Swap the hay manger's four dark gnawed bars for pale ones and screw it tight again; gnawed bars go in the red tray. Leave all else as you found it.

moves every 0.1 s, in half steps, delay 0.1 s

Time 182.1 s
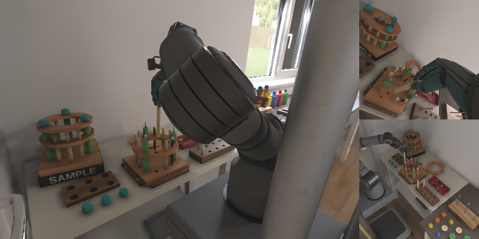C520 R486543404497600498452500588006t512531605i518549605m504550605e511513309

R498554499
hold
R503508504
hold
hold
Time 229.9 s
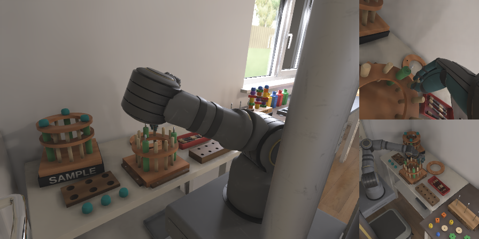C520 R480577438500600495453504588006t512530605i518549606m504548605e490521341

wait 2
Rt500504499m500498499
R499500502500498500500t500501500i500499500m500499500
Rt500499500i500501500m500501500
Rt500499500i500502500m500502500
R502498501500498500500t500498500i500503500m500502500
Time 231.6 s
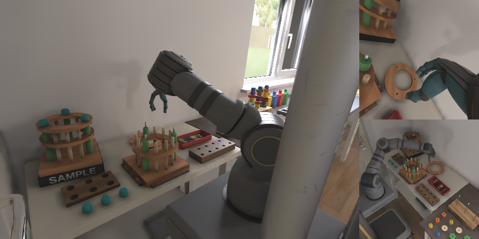C520 R483567466502600498410502543049t512508605i519570606m505570605e500517380

R506634538502448505500e529572587
R503628512503468504500
R501602503
R500562500
R500530500
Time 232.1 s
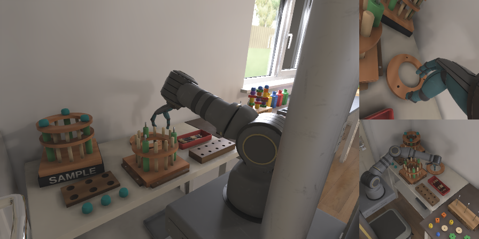C520 R484590471500600500402500520050t512508605i519570606m505570605e504527392

R502508501500500500500
hold
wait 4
R501498498
hold
hold
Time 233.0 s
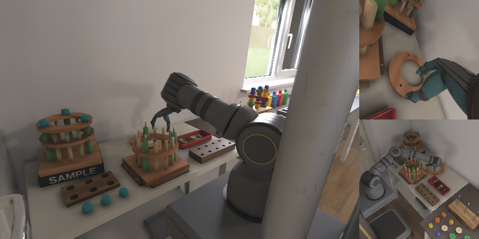C520 R484592471500600500402500520050t512508605i519570606m505570605e504528392

hold
R499528502t501501499i501498499m500497500
R501556503t501504499i501496499m500495500
R501574503t500504500i500496500e499540515
R502570501t500505500i500495500m500495500e498540510
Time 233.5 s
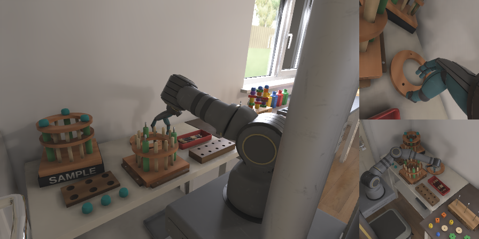C520 R484597471500600500402500520045t513510604i520567605m505567605e504530393

R500554500t500505500i500495500m500495500
R500536500i500495500m500495500
R500518500t500504500i500495500m501495500
Rt500504500i500496500m501495500
Rt500499500i500501500m500495500
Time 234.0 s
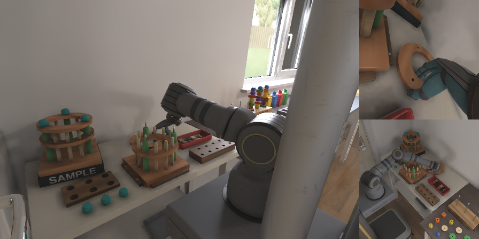C520 R484607471500600500402500520033t513515604i520561605m505560605e503536394

Rt500503500i500498500m500499500
Rt501513498i499494499m499495498
R502500501t502523495i499489498m499492497
Rt501518496i499492498m500493497
Rt501518496i499490498m500492497
Rm500491497
hold
Rt502519495
Rt502520495
Ri499490498m499491497
Rt502520495
Rt502521494i499489497m499490497
hold
Rt502522494i499488497
hold
Rt502523494m500489496
hold
R500494500t502524493
R500480500499498502500i499487497
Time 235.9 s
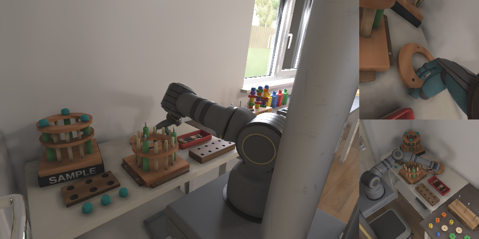C520 R484607471500600500402500520029t513517604i520560605m506558605e503536394

R500460500499494502500t502525493
R502434501499490502500
R502410501500486500500
R502388501500482500500e513460500
R502374501499480502500
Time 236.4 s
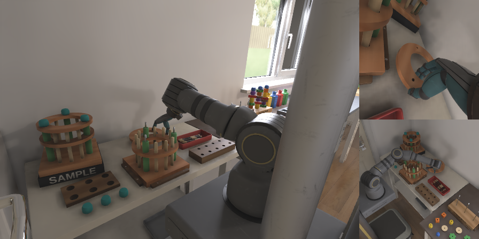C520 R484598471500600500401500516029t512517604i520560605m506558605e505532394

R500368500499478502500
R501366498501478503500
R504366495501478503500
R509378477501480503500e519458498
R520410443499480502500t504524493m499488496
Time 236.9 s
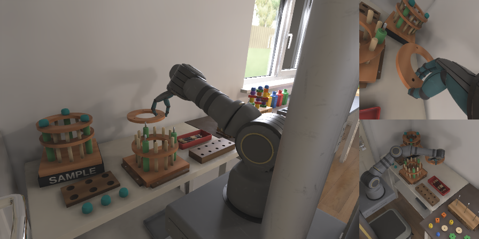C520 R484570471499600500400499500029t512517604i520560605m506558605e510522396

R530444408499478502500
R537474385499478502500
R541490376499478502500e479430406
R543498372499478502500
R543502372497478501500e509426407
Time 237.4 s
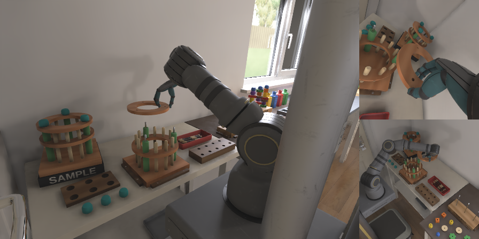C520 R491558451498600501401498484029t514517604i520560605m506558605e506507378

R541502378497478501500e519432414
R536508393497482501500e521446424
R526516417498488499500
R518522444498494499500
R509518471
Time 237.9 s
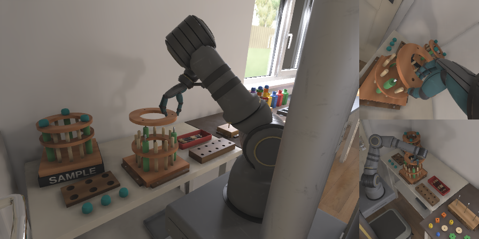C520 R498559428497600500404497471029t514517604i520560606m506558605e509496363

hold
hold
R502500501
hold
hold
hold
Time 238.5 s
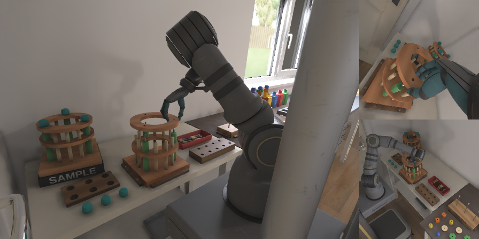C520 R499561425497600500404497471029t514517604i520560606m506558605e509496362

R502506501
R501514503500498500500
R501520503
R501520503
R502514501500498500500
hold
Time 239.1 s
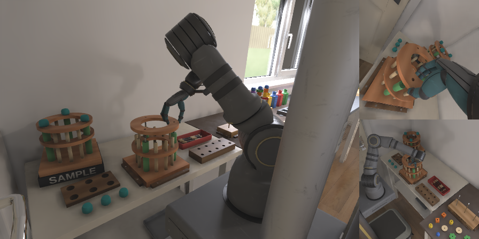C520 R499565426497600500405498470029t514517604i520560606m506558605e508497364

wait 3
R502500501
R502502501502502501500
R502506501
R499506502
R499506502
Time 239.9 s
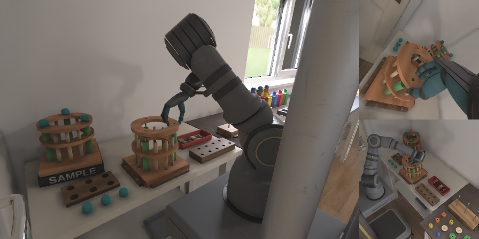C520 R499565426498600501405498470029t514517604i520560606m506558605e508497363

R499506502t501524492
R502508501
R502508501
hold
hold
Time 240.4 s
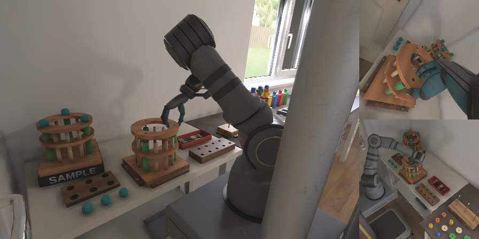C520 R499567426497600501405498470029t513517604i520560606m506558606e508497364

hold
R500510500499500502500
R502518501e491510509
R502524501498500504500
R502522501
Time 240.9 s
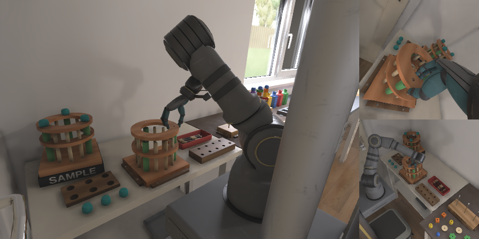C520 R499569426497600501405497470029t513517604i520560606m506558606e508498364

hold
hold
hold
Rt503524494m499488495
hold
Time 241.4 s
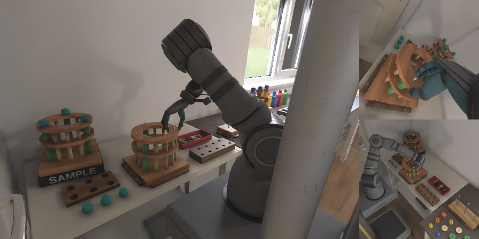C520 R499572426496600500405496470029t513518604i520560606m506558606e507499366

hold
Re513490502
Re535472506
Re556458507
Re568452510
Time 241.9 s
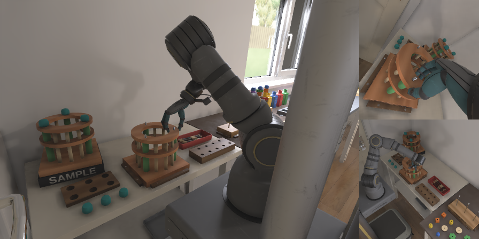C520 R499572426496600500405496470029t513517605i520560606m506558605e508498366

Re572456512
Re569462513
R499500502t502517496i499491498m499491497e563472512
R499498502500498500500t500505499i500497499m500497499e544482510
R499498502500496500500t500499500i500501500m500501500e527492508
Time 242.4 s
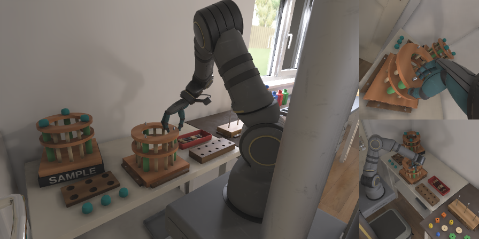C520 R499572426496600500405496470030t513517605i520560606m506558606e524488369

R500498500500494500500t500499500i500502500m500501500
R502500501500494500500t500499500i500502500m500502500
R502496501t500498500i500502500m500502500
R501488503500500500500t500495500i500506500m500507500
R500456500500512500500i500505500
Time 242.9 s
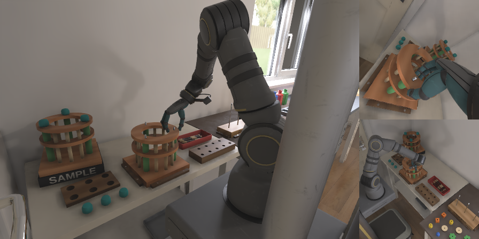C520 R499572426496600500406496467035t513514605i520563606m506561606e526488369

R494428493500524500500t500498500i500503500
R480420473500544500500
R465432452499560497500
R450452434498572499500
R437470419498580499500
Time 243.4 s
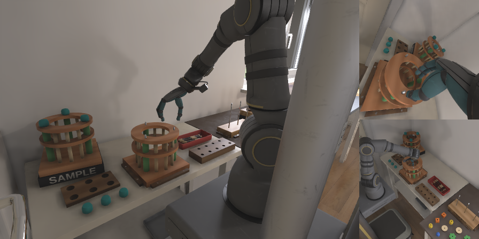C520 R496559421498600501400498493043t513511605i520567606m506567606e541481359

R424480408502584501500
R419486406504584502500
R420492407503582504500
R424498408501578503500
R425506407497578501500
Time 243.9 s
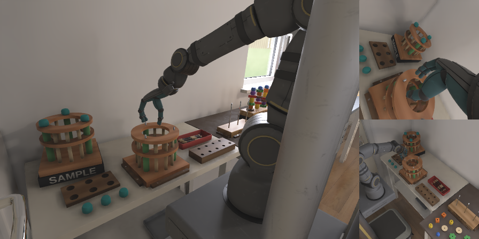C520 R480556402500600502414499551043t513511605i520567606m506567606e563481347

R426514405497578501500
R427528407497582501500
R436558421497584501500
R445584434498588504500
R459610456499580506500e373520659
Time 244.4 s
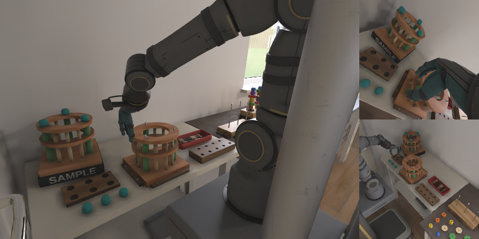C520 R465565382503600500463501593043t513511605i520567606m506567606e544480346

R474630476501566507500e367544649
R488632492502544505500
R497618496
R501578498
R503542499
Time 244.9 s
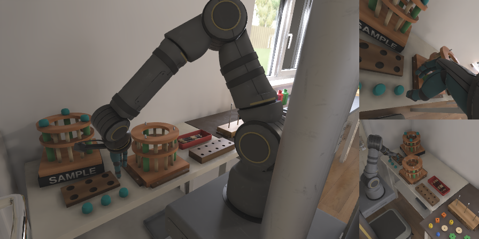C520 R462589378500600500493500600043t513511605i520567606m506567606e522489369

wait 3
R501498503
hold
hold
R500498504
hold
hold
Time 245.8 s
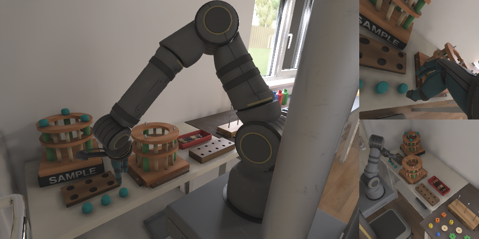C520 R462591378500600500493500600043t513511605i520567606m506567606e521490369

hold
R504528502498500499500t500502500i500498500m499498500
R504556500t500506500i500495500m499494500
R504574500i500495500
R502570501t500505500i500494500m500494500
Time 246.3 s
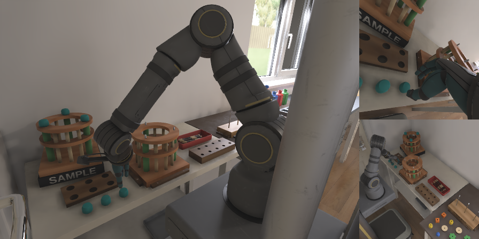C520 R462598379500600500493500600035t513515605i520563606m505563606e517493371

R502554501t500505500i500494500m500494500
R502536501t500504500i500494500m500494500
R502518501t500504500i500494500m500494500
Rt500505500i500494500m500494500
Rt499502500i500493500m500494500
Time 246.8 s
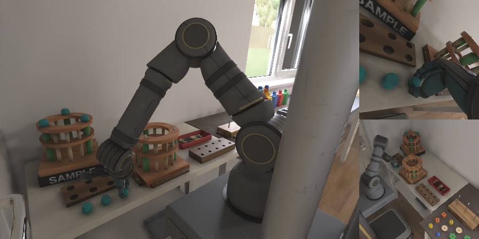C520 R462606379500600500493500600023t513520605i520556606m505555606e512498373

Rt500503499i499498499m500498499
Rt500507498i499497499m500498498
Rt501508498
Rt501509498i500496499m500496498
Rt501507499m500496499
